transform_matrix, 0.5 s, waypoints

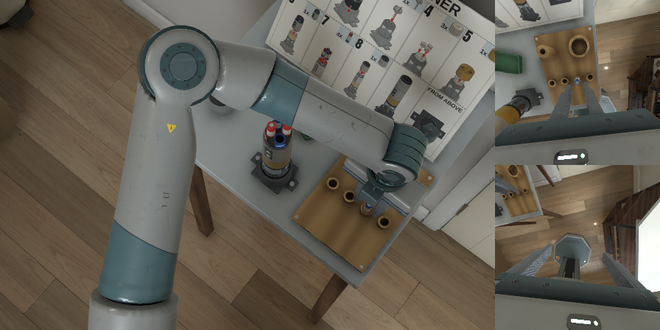R 398 -20 330, 0 0 -100, 0 -100 0, 128. L 558 314 78, 1 0 -100, 34 -94 0, 30. Camera 202 125 1253, 16 29 -94, 87 -50 -1
right matrix: 1.000 0.000 -0.002 0.398 0.000 -1.000 -0.002 -0.020 -0.002 0.002 -1.000 0.330; gripper: 0.128
left matrix: 0.942 0.336 0.006 0.558 0.336 -0.942 0.003 0.314 0.006 -0.001 -1.000 0.078; gripper: 0.030

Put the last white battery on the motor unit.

right matrix: 1.000 0.000 -0.001 0.398 0.000 -1.000 0.000 -0.020 -0.001 0.000 -1.000 0.330
left matrix: 0.942 0.335 0.008 0.559 0.335 -0.942 0.001 0.314 0.008 0.002 -1.000 0.047
